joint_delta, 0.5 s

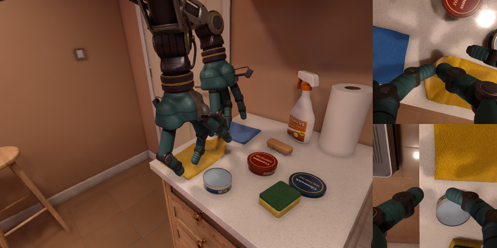R joints -20 52 -4 99 -29 38 38, 665 17 78, 1 -2 -100, 100 7 0, 39, tips 0 -36 232, 37 164 207, 0 32 235, -37 164 206. L joints -8 67 -8 52 -1 62 25, 890 52 109, -2 -21 -98, -94 -34 9, 0, tips 0 17 233, 37 -124 232, 0 -11 234, -37 -125 232. Torso joints 231. Camera 356 -381 451, 56 70 -43, 75 -66 -9

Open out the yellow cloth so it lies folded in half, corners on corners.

R499501504501503495501501t500500500i500500500m500500500r500499500 L500496500509500490499501t500484493i500499500m500521490r500500500
